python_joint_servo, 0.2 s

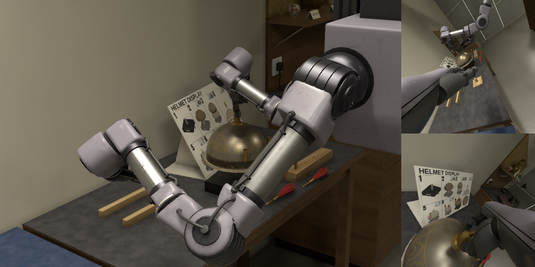R joints 42 -3 72 -34 -93 53, 639 -338 1063, 0 0 -100, 50 -86 0, 9, tips 12 29 124, 22 61 125, 5 44 63, -12 42 56, -28 40 51. L joints 13 44 110 88 -88 -51, 459 311 1044, 6 -18 -98, -25 95 -19, 42, tips 69 -88 86, 30 -140 101, 5 -149 106, -20 -141 101, -44 -119 89. Torso joints 544. Base. Camera -460 1214 1674, 59 -73 -34, -78 -62 -3
right.servo_j([0.728, -0.045, 1.263, -0.589, -1.625, 0.924])
right.gripper.move(0.009)
right.move_thumb(0.012, 0.029, 0.124)
right.move_index(0.022, 0.061, 0.125)
right.move_middle(0.005, 0.044, 0.063)
right.move_ring(-0.012, 0.042, 0.056)
right.move_little(-0.028, 0.040, 0.051)
left.servo_j([0.225, 0.761, 1.924, 1.540, -1.534, -0.884])
left.gripper.move(0.042)
left.move_thumb(0.069, -0.088, 0.086)
left.move_index(0.030, -0.140, 0.101)
left.move_middle(0.005, -0.149, 0.106)
left.move_ring(-0.020, -0.141, 0.101)
left.move_little(-0.044, -0.119, 0.089)
torso.move(0.544)
base.move(0.000, 0.000, 0.000)

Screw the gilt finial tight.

right.servo_j([0.790, -0.062, 1.132, -0.672, -1.696, 1.133])
right.gripper.move(0.000)
right.move_thumb(0.020, 0.059, 0.112)
right.move_index(0.020, 0.033, 0.111)
right.move_little(-0.027, 0.039, 0.052)
left.servo_j([0.224, 0.761, 1.924, 1.541, -1.533, -0.884])
left.gripper.move(0.041)
left.move_middle(0.005, -0.149, 0.107)
left.move_ring(-0.020, -0.142, 0.102)
left.move_little(-0.043, -0.120, 0.088)
